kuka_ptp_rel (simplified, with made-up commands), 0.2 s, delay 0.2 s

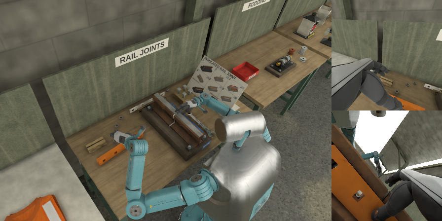R joints 56 36 -37 79 141 -62 -88, 564 -99 158, 16 84 -52, -5 53 84, 82, tips 16 -1 125, 24 96 125, 6 96 125. L joints 59 55 -3 122 56 -96 85, 550 332 304, 45 -54 -71, -77 -64 0, 83, tips 15 3 125, 24 -95 126, 6 -96 125. Torso joints 212. Base. Camera -101 733 1329, 47 -49 -74, -66 -75 8

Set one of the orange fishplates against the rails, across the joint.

R: PTP_REL {A1 0.02, A2 -0.45, A3 -0.19, A4 0.21, A5 -0.38, A6 0.53, A7 0.15}
R: GRIP(80.3)
R: SET_thumb({thumb_x -1.3, thumb_y -0.6, thumb_z -0.3})
L: GRIP(83.1)
